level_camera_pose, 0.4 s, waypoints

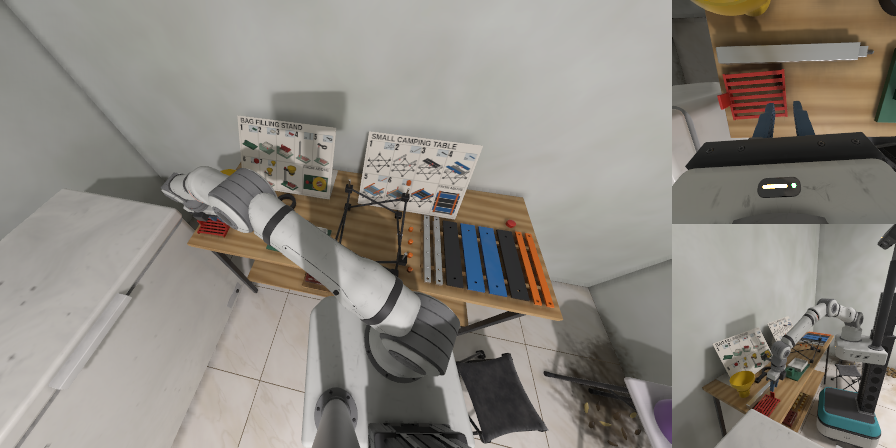R -450 704 495, 3 98 20, 99 0 -15, 26. Base. Camera 790, 0 83 55, 100 0 0
R388676374503598520599500485026 B500500500

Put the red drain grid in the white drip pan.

R388687376
